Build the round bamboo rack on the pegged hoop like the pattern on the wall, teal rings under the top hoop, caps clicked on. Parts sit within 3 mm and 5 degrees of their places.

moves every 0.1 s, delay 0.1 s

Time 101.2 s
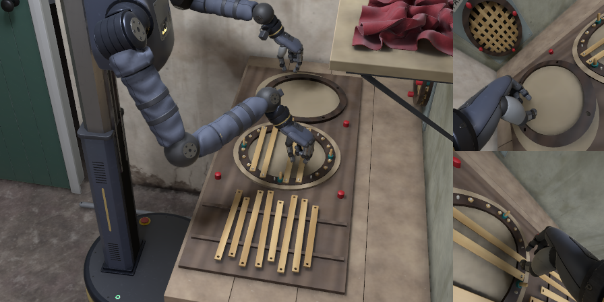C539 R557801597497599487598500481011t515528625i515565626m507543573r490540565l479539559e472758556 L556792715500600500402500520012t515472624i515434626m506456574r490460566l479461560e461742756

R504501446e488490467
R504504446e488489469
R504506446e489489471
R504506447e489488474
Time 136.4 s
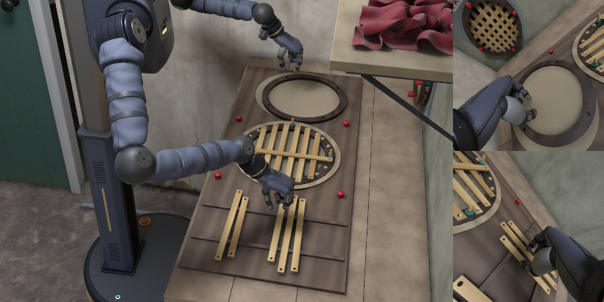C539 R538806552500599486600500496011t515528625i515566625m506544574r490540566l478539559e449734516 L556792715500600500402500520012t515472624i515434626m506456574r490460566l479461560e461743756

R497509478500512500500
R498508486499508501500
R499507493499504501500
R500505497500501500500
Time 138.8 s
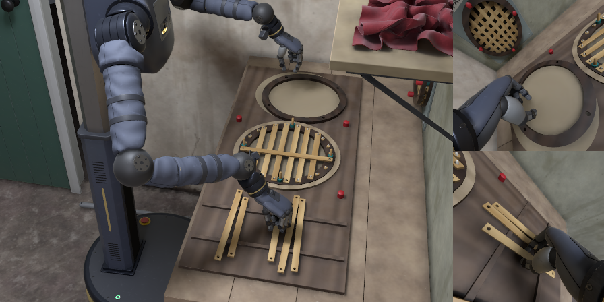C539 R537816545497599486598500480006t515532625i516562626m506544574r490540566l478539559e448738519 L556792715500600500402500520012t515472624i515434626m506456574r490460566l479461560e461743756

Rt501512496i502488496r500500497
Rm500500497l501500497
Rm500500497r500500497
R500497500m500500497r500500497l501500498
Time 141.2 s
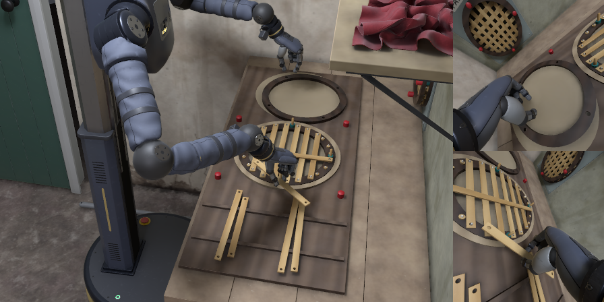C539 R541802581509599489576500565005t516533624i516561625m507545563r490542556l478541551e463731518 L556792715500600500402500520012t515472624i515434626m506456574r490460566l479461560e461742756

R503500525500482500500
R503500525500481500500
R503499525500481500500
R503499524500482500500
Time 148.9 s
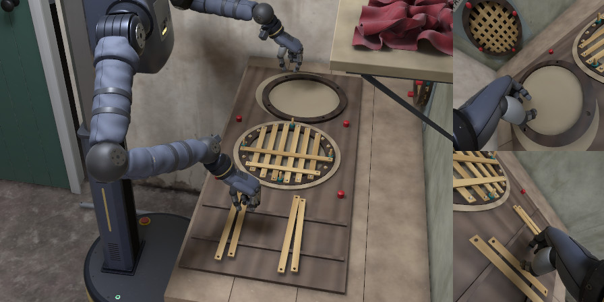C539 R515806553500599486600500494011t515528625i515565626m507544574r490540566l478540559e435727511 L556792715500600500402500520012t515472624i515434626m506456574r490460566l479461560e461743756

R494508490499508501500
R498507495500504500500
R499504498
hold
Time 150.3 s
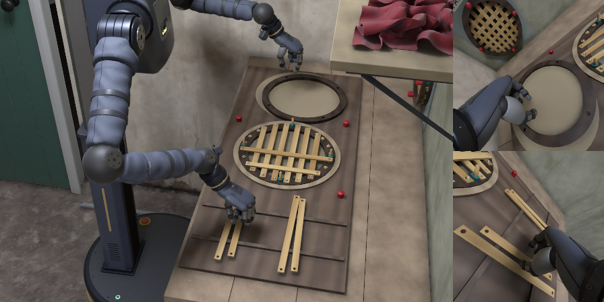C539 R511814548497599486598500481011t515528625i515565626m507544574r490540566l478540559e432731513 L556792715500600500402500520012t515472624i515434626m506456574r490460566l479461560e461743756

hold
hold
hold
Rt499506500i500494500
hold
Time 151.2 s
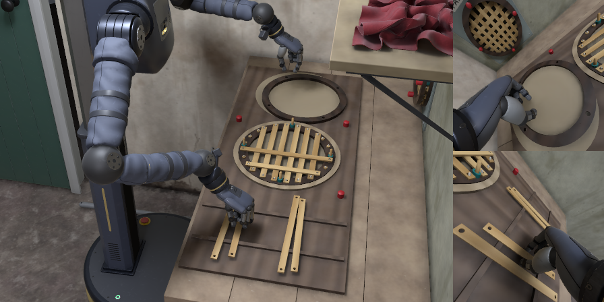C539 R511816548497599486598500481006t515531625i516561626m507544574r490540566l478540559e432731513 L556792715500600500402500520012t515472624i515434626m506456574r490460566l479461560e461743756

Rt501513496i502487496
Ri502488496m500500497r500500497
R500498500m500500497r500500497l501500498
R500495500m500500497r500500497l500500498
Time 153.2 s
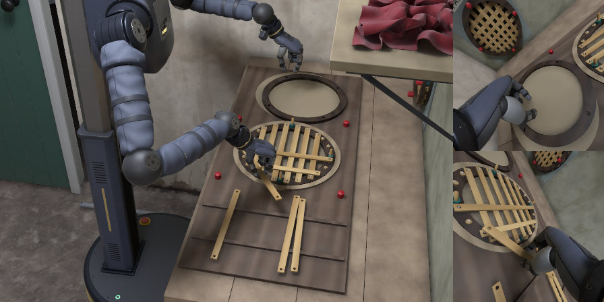C539 R529802592506599487589501545006t515532624i516560626m507545563r490542556l478542550e458742524 L556792715500600500402500520012t515472624i515434626m506456574r490460566l479461560e461743756

R516499541501482499500
R516500541500482500500
R517500541500482500500
R517499541500482500500
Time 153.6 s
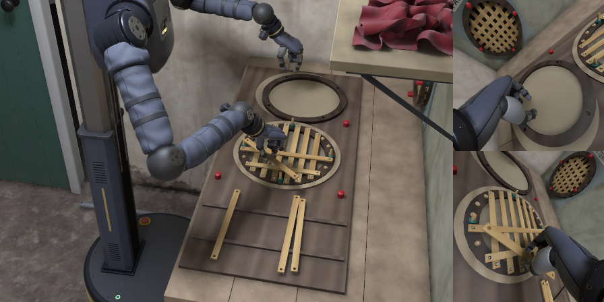C539 R536802610510599489573500568006t515532624i516560626m507545563r490542556l478542550e472744534 L556792715500600500402500520012t515472624i515434626m506456574r490460566l479461560e461743756

R517499541501482500500
R517499540501482500500
R517500540500482500500
R517500541500482500500
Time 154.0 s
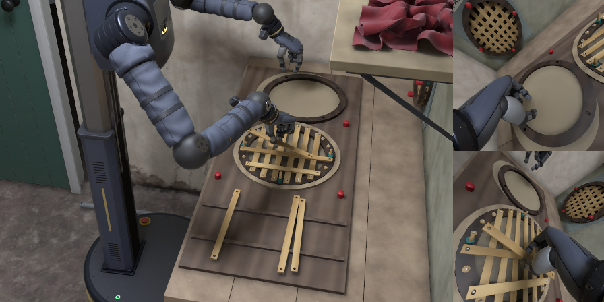C539 R543802628512599492552500585006t515532624i516560626m507545563r490542556l478542550e486743546 L556792715500600500402500520012t515472624i515434626m506456574r490460566l479461560e461743756

R516500540500483500500e532489532
R516500538501484500500
R514504532501486500500
R510509523500489499500
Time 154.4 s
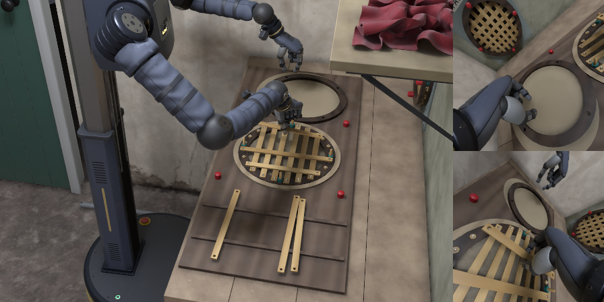C539 R550802644513599495532500595006t515532624i516560626m507545563r490542556l478542550e496739557 L556792715500600500402500520012t515472624i515434626m506456574r490460566l479461560e461743756

R505513514500493499500
R502515506
R500514502501499500500
R500510500
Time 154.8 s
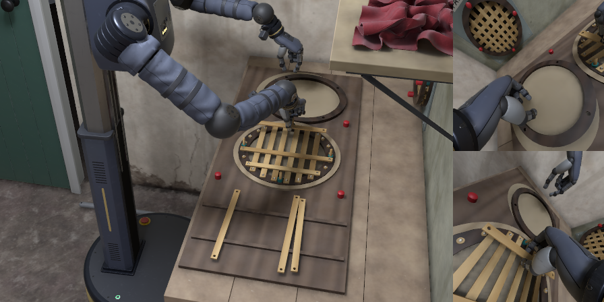C539 R553808651514599497521500598006t515532624i516560626m507545563r490542556l478542550e499740567 L556792715500600500402500520012t515472624i515434626m506456574r490460566l479461560e461743756

R500505500500500500500
R500502500
hold
hold
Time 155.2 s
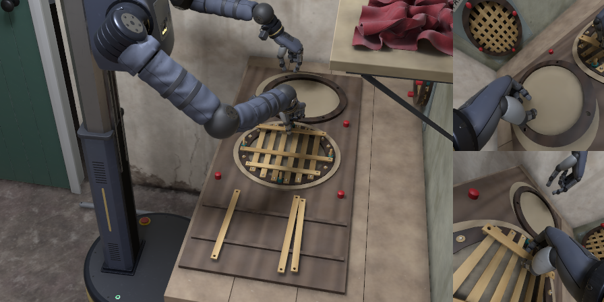C539 R553810651514599497520500598006t515532624i516560626m507545563r490542556l478542550e499740567 L556792715500600500402500520012t515472624i515434626m506456574r490460566l479461560e461743756

hold
Rr500501500l501499502
hold
hold
Rl501499501
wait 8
R500501500
R500502500
R500504500
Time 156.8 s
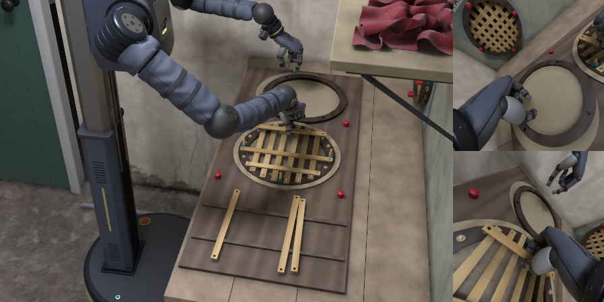C539 R553811651514599497520500598006t515532624i516560626m507545563r490543556l479540552e498741567 L556792715500600500402500520012t515472624i515434626m506456574r490460566l479461560e461743756

R500505500500501499500
R499505500
R499505500
R500504500
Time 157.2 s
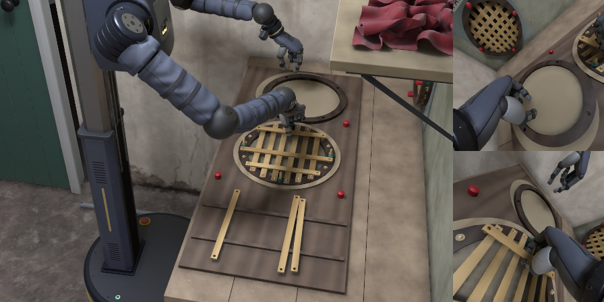C539 R553813651515599497521500598006t515532624i516560626m507545563r490543556l479540552e498742568 L556792715500600500402500520012t515472624i515434626m506456574r490460566l479461560e461743756

R500503500
hold
hold
hold
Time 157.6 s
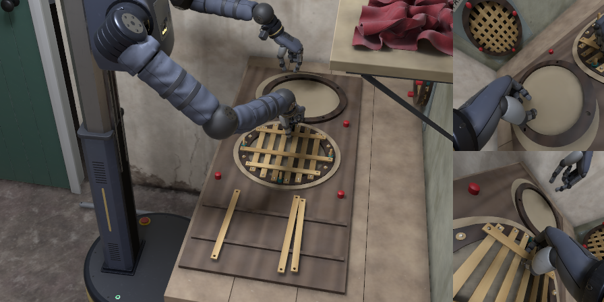C539 R553814651515599497521500598006t515532624i516560626m507545563r490543556l479540552e498742568 L556792715500600500402500520012t515472624i515434626m506456574r490460566l479461560e461743756

Rt501506498i501494498
Rt499500500i500499500
Rt500498500i500501500
Rt500497500i500503500
Rt500497500i499504500
hold
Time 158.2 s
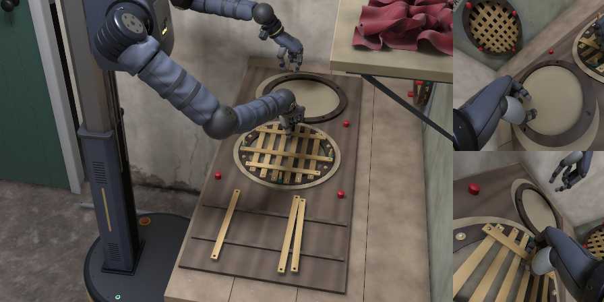C539 R553814651515599497521500598010t515529624i516562626m507545563r490543556l479540552e498742568 L556792715500600500402500520012t515472624i515434626m506456574r490460566l479461560e461743756

Rt500499500m500500502r500498502l500500502
Rm500499507r500499504l500499502
R500498500t500501500m499499505r500499503l500499505
R500494500m499499507r500499506
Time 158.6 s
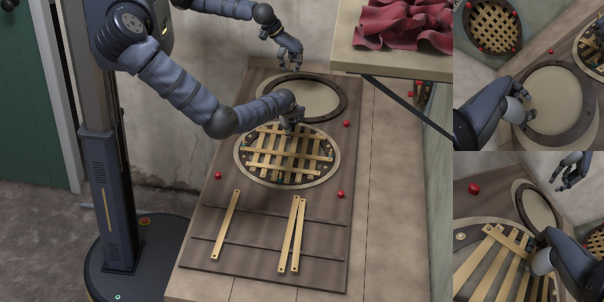C539 R553814651515599497521500598012t515528624i515565626m507544567r490541559l479540554e498742568 L556792715500600500402500520012t515472624i515434626m506456574r490460566l479461560e461743756

R500488499m499499505r500499505l500500504
R499480498m500500505r500499505
R497476495500502500500l500500502
R494477489500505500500m500500502
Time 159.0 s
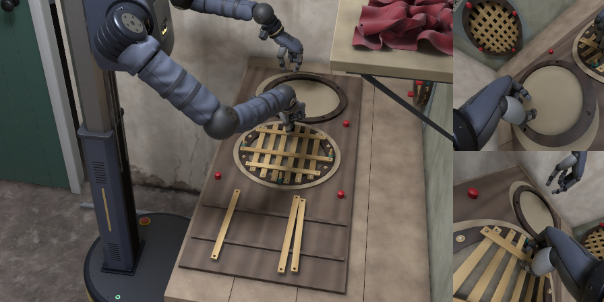C539 R553807651515599497521500598011t515529624i515565626m506543573r490540565l478539559e498740564 L556792715500600500402500520012t515472624i515434626m506456574r490460566l479461560e461743756

R489483479500510501500
R485490469500514501500m500500501
R482496462500517500500
R480499459500518500500e471506464
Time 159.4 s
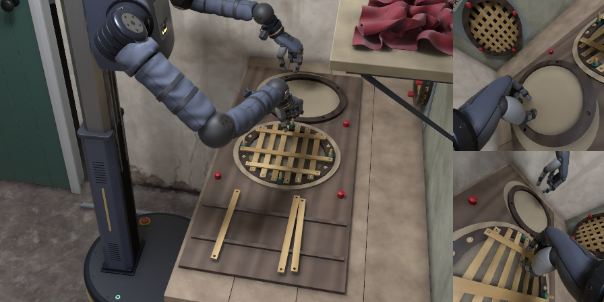C539 R548801640514599495538500593011t515529624i515565626m506543574r490540566l478539560e491741551 L556792715500600500402500520012t515472624i515434626m506456574r490460566l479461560e461743756

R479500459500519500500
R479500459500519500500
R479500458500519501500
R479500458500519501500
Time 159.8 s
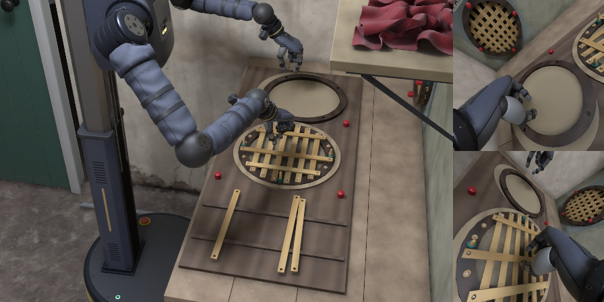C539 R539800622512599491562499578011t515529624i515565626m506543574r490540566l478539560e476743536 L556792715500600500402500520012t515472624i515434626m506456574r490460566l479461560e461743756

R479501458500519500500
R479501458500519500500
R479501459499519500500
R480502459499519500500
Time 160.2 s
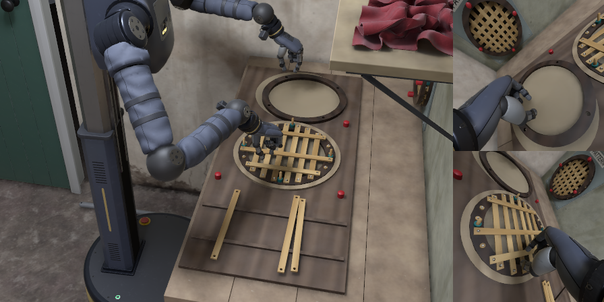C539 R529801603509599489582499557011t515529624i515565626m506543574r490540566l478539560e460743526 L556792715500600500402500520012t515472624i515434626m506456574r490460566l479461560e461743756

R480504458500519501500e469490481
R479505458500519501500e470487482
R479506458500519500500e471486484
R480506458500519500500
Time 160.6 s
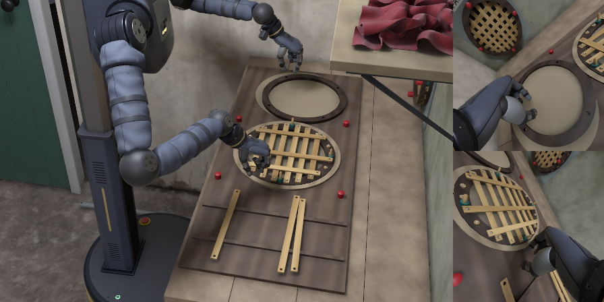C539 R521802584505599487595500531011t515529624i515565626m506543574r490540566l478539560e446738518 L556792715500600500402500520012t515472624i515434626m506456574r490460566l479461560e461742756

R480506459500519500500
R479506458499519500500
R479506458499519500500
R481507460500519501500
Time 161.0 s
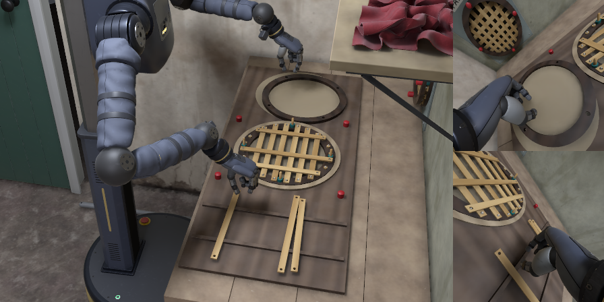C539 R512805566501599486600499503011t515529624i515565626m506543574r490540566l478539560e435731513 L556792715500600500402500520012t515472624i515434626m506456574r490460566l479461560e461743756

R483508465500516501500
R486509472500512500500
R491508482499508500500
R496507491499505500500
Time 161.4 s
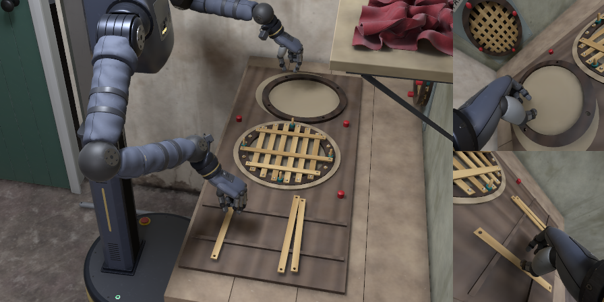C539 R505808552498599487598500481011t515529624i515565626m506543574r490540566l478539560e430726510 L556792715500600500402500520012t515472624i515434626m506456574r490460566l479461560e461743756

R499505497
hold
hold
hold
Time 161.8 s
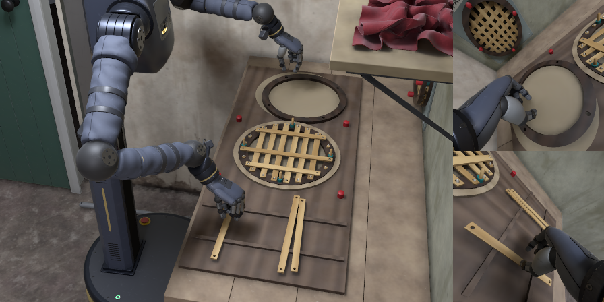C539 R504810550497599486598500478011t515529624i515565626m506543574r490540566l478539560e430726511 L556792715500600500402500520012t515472624i515434626m506456574r490460566l479461560e461743756

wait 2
R498502500
R496503501
R494505502501501500500
R494507502
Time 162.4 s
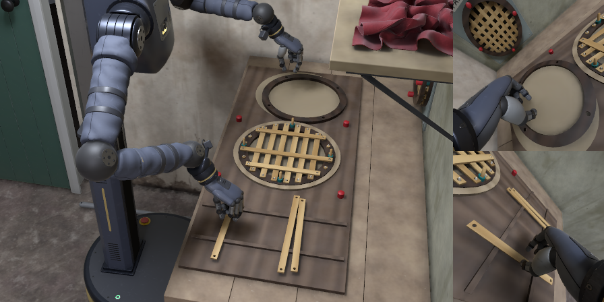C539 R503811551497599487597500477011t515529624i515565626m506543574r490540566l478539560e429727511 L556792715500600500402500520012t515472624i515434626m506456574r490460566l479461560e461743756

R496509501500501500500
R498509500
R499507499e503502501
R500505500
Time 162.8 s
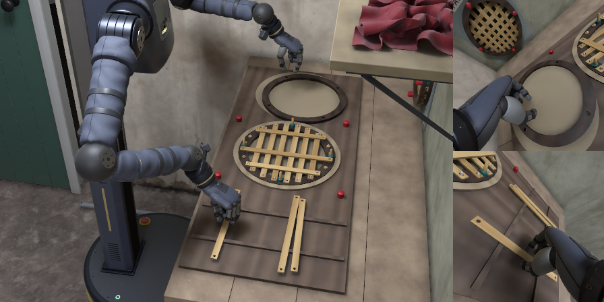C539 R502815551497599487597500477011t515529624i515565626m506543574r490540566l478539560e429728512 L556792715500600500402500520012t515472624i515434626m506456574r490460566l479461560e461743756

R500503500
R500501500
hold
hold
Rt500505500i501493500
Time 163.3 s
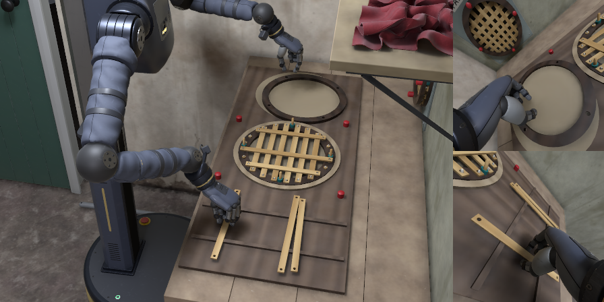C539 R501816551497599487597500477011t515529624i515565626m506543574r490540566l478539560e429729512 L556792715500600500402500520012t515472624i515434626m506456574r490460566l479461560e461743756

hold
Rt500505500i501492500
Rt501503499i501495498
Rt501507498i501491497m500500498r500500499l501500499
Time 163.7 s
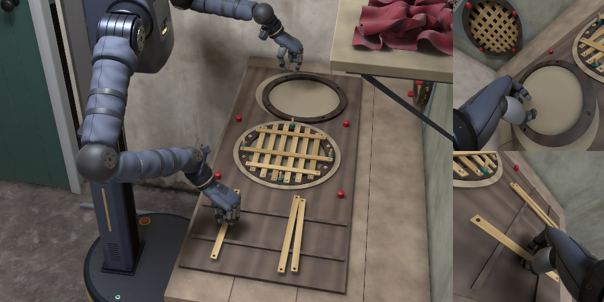C539 R502816551497599487597500477006t515531625i515560627m506544574r490540566l478539560e429729512 L556792715500600500402500520012t515472624i515434626m506456574r490460566l479461560e461743756

Rt501512496i502488495m500500497r500500497l501500497
Rt501514496i502488496
Rt501513496m500500497r500500497
R500498500m500500497r500500497l501500497
